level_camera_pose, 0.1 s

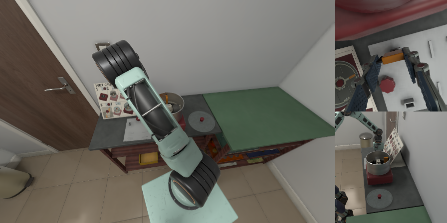R -167 643 522, 21 98 2, 10 -1 -99, 44. Base. Camera 713, 0 75 67, 100 0 0
R458661380521598502510499401044 B500500500

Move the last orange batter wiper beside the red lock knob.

R458661380521598502510500401063
